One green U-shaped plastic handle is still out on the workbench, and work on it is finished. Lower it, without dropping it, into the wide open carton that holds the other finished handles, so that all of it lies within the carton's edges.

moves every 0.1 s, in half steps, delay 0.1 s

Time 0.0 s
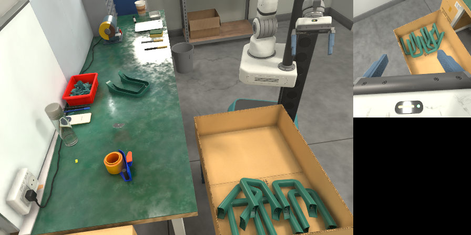C542 R607632467488573433403505523110e602561595

hold
R491502504499500502500
R474506512499502504500
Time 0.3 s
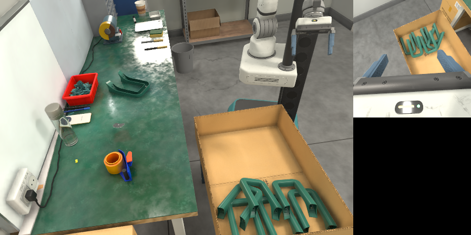C542 R607632467488573433403505523110e602561595

R449512521495504509500
R425520532492506512500
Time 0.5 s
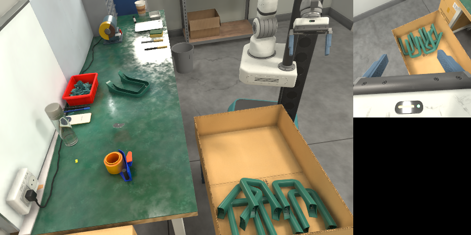C542 R604633469487573433403504523110e602561596

R409526540492506514500
R399528545492508512500
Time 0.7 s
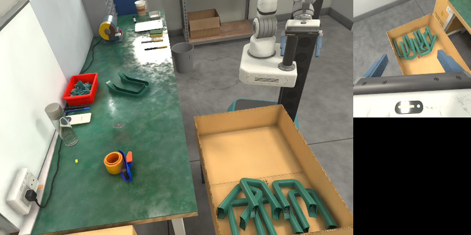C542 R595635472482570431403500525110e601561599

R396528547491508510500
R396530547492506508500
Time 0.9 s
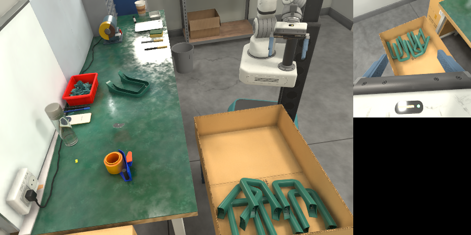C542 R585638477477567430404496528110e601561602

R396530547492506506500
R394530546493506502500
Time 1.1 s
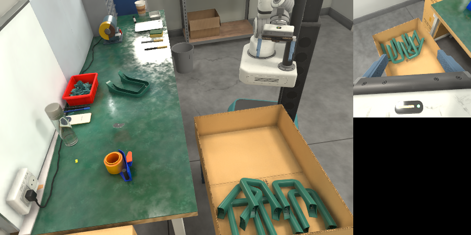C542 R574641481474564428405495529110e601561605

R394530546494506500500
R394528548494506498500
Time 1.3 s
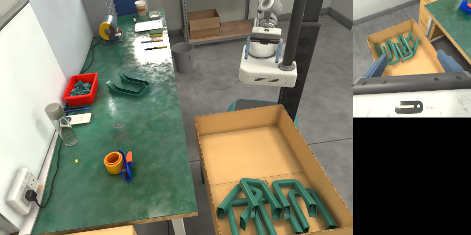C542 R564644486473562427405496531110e602561607

R396530549497506495500
R396530549500504494500
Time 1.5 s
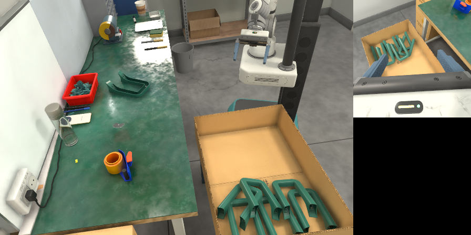C542 R553647491472561426406497533110e602561606

R398532549504504493500
R398532549506504493500
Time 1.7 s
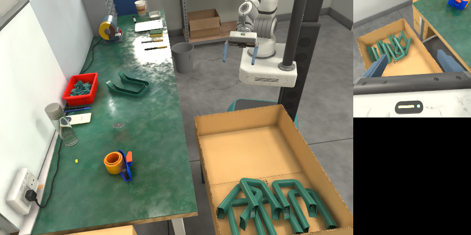C542 R543651496473562426406500534110e601561604

R398534549508504494500
R398534549510502492500
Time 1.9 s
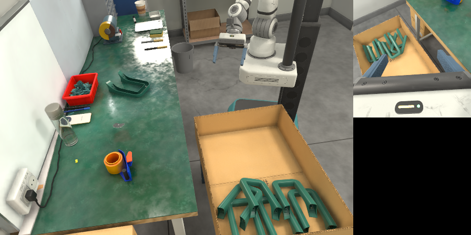C542 R533654501474564428407502535110e598561601

R398534549512500495500
R397534551512500495500
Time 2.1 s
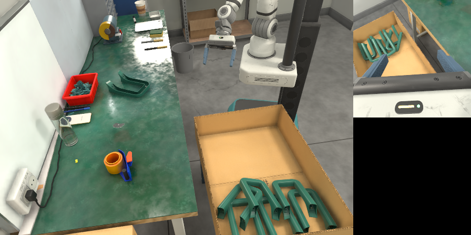C542 R522658506476567430407503536110e594561597

R397534551513502497500
R398534549513502499500
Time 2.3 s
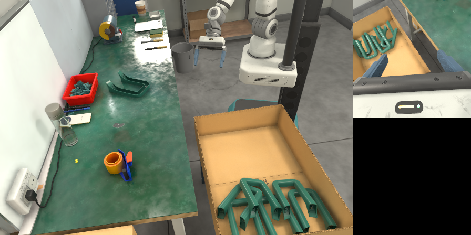C542 R512661511477570433407504536110e587562594

R398532549508502500500
R396532549504504501500
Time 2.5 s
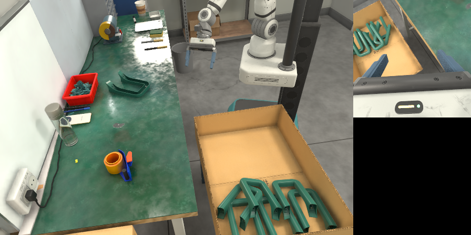C542 R502665516477573436407502536110e581564591

R396532549
R398530547501504502460
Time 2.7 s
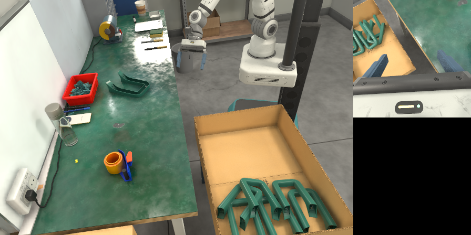C542 R491668521476574437407502537110e573566590

R396530549501506502460
R396530549500506500460
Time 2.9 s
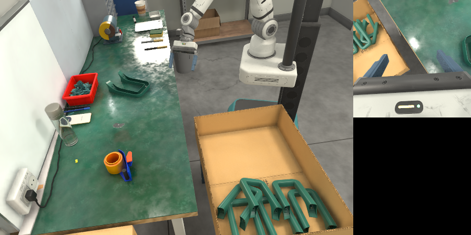C542 R481671526475574437408501538103e565569589

R396532547500504500464
R398532547499504502500
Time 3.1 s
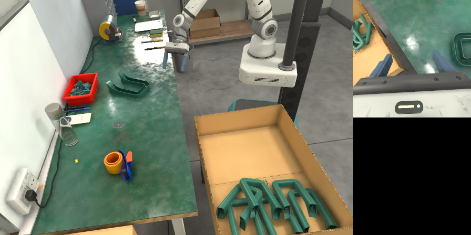C542 R470674531474574437408502540085e557572589

R398532547501504502500
R398530549501506502500
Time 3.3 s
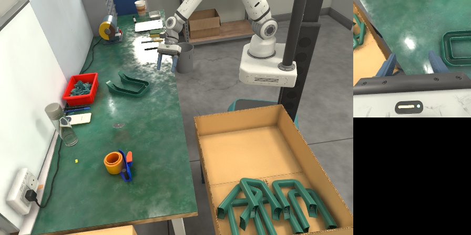C542 R460678536473574438409501541067e549576590

R400530548
R407528545499504502500
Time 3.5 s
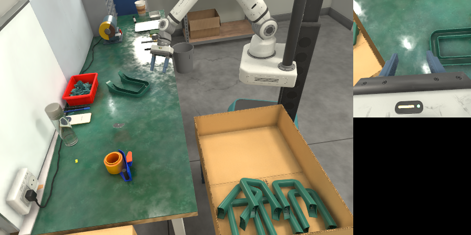C542 R449681541472574439409501542062e542581591

R422524535499504502500
R443516526
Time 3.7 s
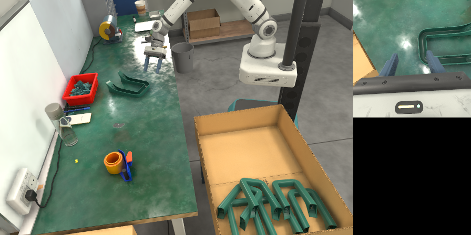C542 R440684545471574439410501543062e535587592

R467508514
R486502507
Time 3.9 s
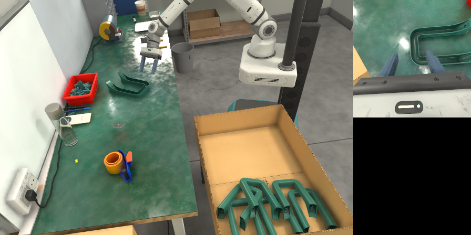C542 R435685548470573439410500544062e530591593

hold
hold
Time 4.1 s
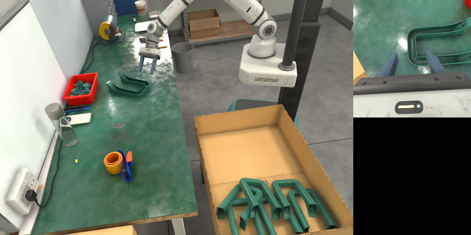C542 R434686548470573439410500544062e529592594

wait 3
R502498499
hold
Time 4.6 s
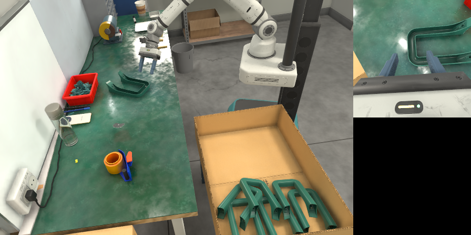C542 R434686548470573439410500544062e529592594

hold
hold
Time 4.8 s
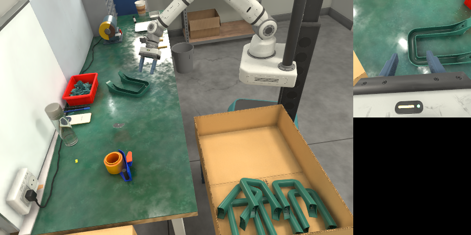C542 R434685548470573439410500544062e529591594

R498510493
R493522486
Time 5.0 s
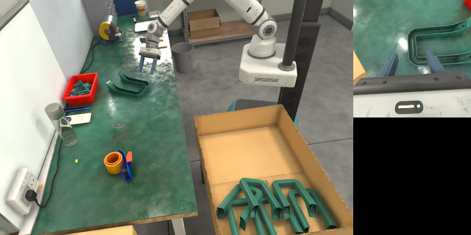C542 R434685548470573439410500544062e529591594

R487540472
R483550464
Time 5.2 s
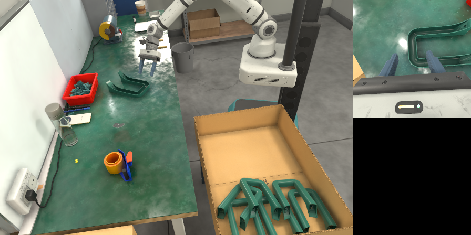C542 R433688546470573439410500544062e528593593

R482560460
R482560460
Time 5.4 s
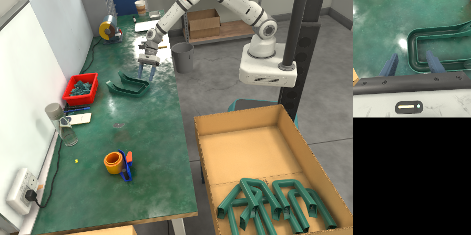C542 R431694542470574439410500544062e525596591

R485552465
R488538474500502500463
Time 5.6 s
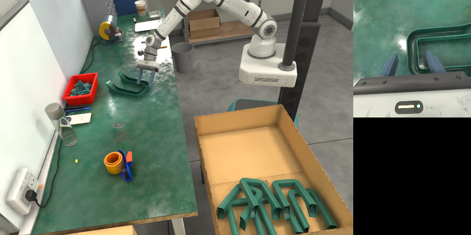C542 R429700538470574439410500544062e522601588

R493524481
R495516488
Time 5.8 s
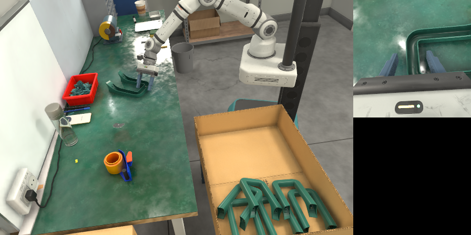C542 R428704535470574439410500545062e520604587

R497510495
hold
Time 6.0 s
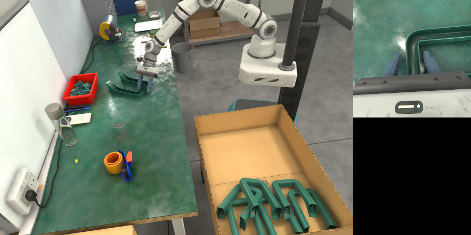C542 R428705534470574439411500545045e519606586

hold
R500498500
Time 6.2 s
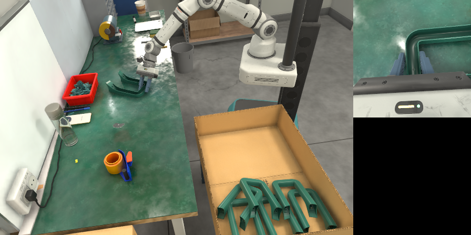C542 R428706534470574439411500545029e519606585

R500498500500500500494
hold
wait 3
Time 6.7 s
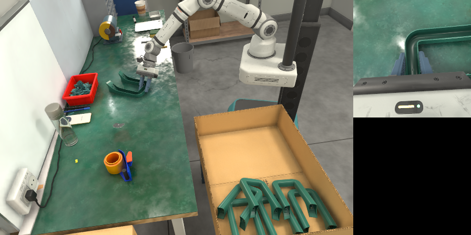C542 R428706534470574439411500545028e519606585

hold
R500486500
R500472500
R503450497
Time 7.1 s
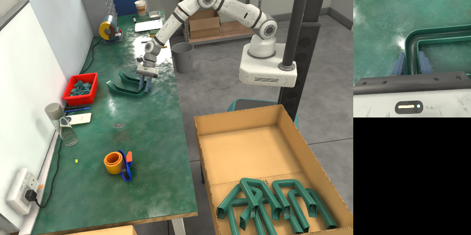C542 R428705534470574439411500545028e519606586

R507436496
R515428490
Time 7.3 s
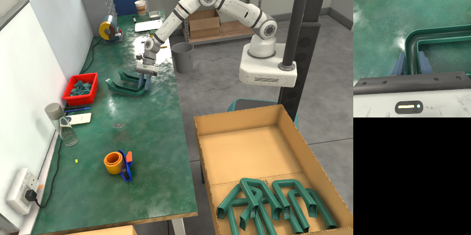C542 R428701534470574439411501545028e521604586

R520432487
R521448485
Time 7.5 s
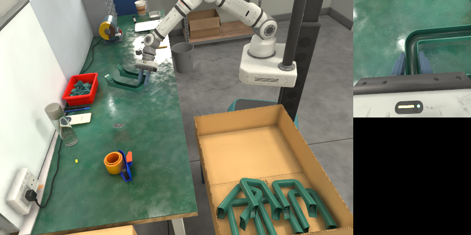C542 R429693533470574439411500545028e524600586

R516466488
R508482494
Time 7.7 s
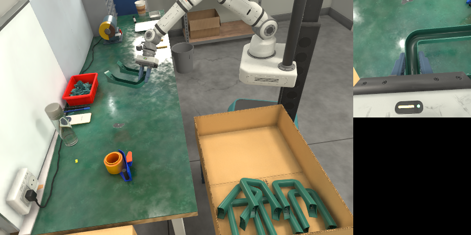C542 R431688532470574439411500545028e527596586

hold
hold
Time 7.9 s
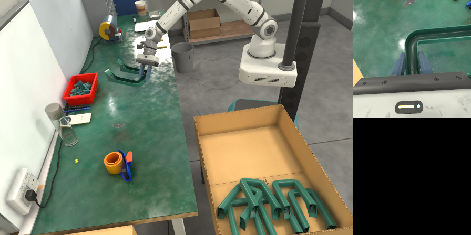C542 R432686531470574439411500545028e528595585

hold
hold
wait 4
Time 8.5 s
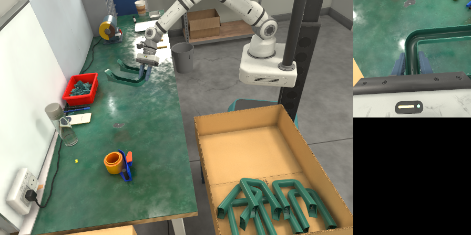C542 R432685531470574439411501545028e528595585

R514500493502500501500
R532500482504500501500
R557498466504500501500
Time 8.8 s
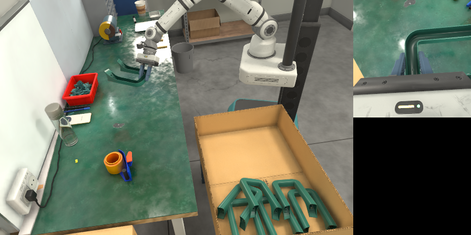C542 R433686531470574440411500545028e529594585

R574500456506502500500
R589500447507502498500
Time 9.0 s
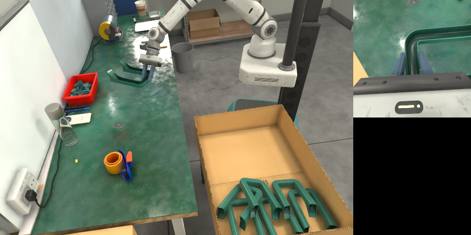C542 R438686528470575441411499545028e532591584

R596500443507504498500
R601500442504504499500
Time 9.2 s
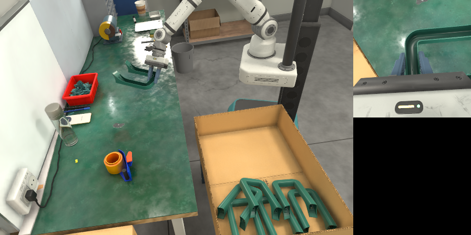C542 R447686522470576443411499546028e537587581

R601500442504504499500
R599498442504506499500
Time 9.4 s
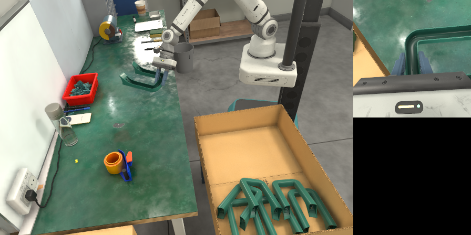C542 R457686516469577445412498547028e543583578

R597498441504506499500
R599500440502508501500
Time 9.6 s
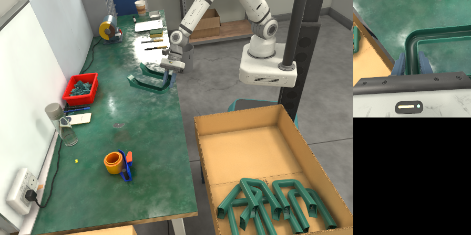C542 R467686511468578447413498549028e549580576

R599500442502508501500
R599500442502508501500
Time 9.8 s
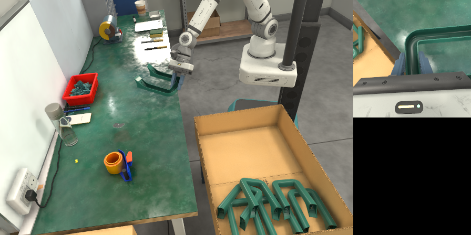C542 R477686505467579449414497551028e555577573

R597498441500508500500
R599500440498508501500
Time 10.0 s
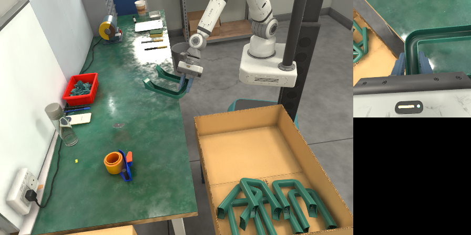C542 R487686499465579450416497554028e561575571

R599498440498508501500
R599498442496508501500
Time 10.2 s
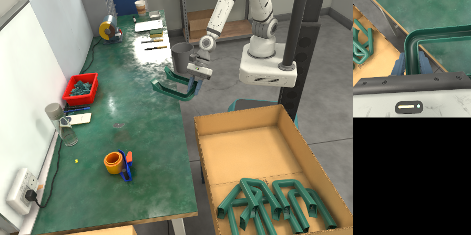C542 R497686493463579451418497557028e566574568

R597500441496508501500
R597502439495508503500
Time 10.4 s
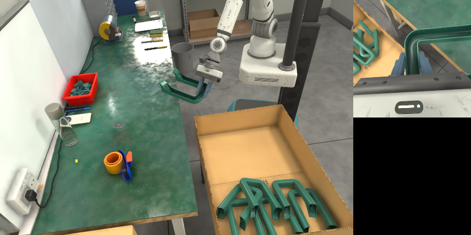C542 R507686487461578451420497559028e571573566

R598502437493508502500
R597506439494506500500
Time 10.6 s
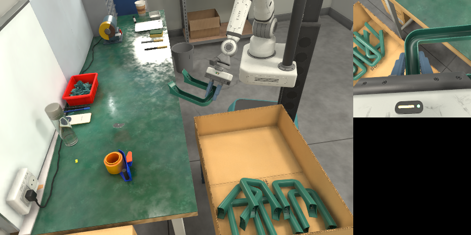C542 R517686481459577452421497562028e575573563

R597512441494506500500
R597520441494504500500
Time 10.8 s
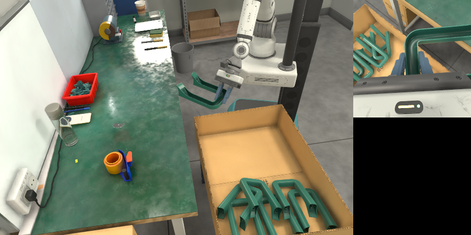C542 R527687474457576451423498564028e580573560

R595528441496504501500
R585546446496504501500
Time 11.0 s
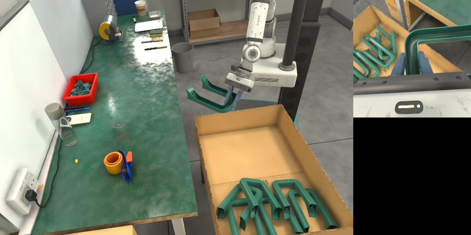C542 R536689469456575450425499566028e584575556

R572568455498506501500
R551590470
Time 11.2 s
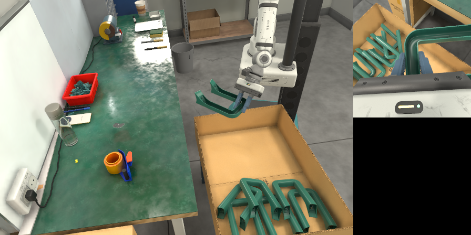C542 R545693463455574450426500567028e587578550

R530604481500504500500
R515612490500504500500
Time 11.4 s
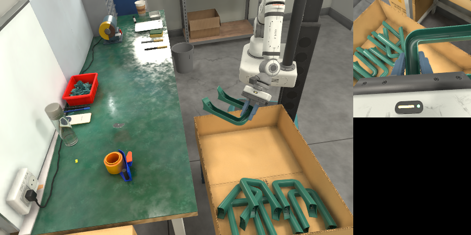C542 R551702460453574451427499568028e589583542

R512614493500504500500
R509614496
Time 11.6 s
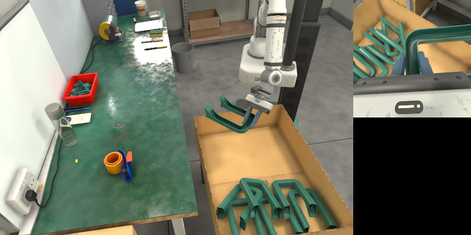C542 R553713458453574452428500570028e589590534

R505614497500502500500
R502616499
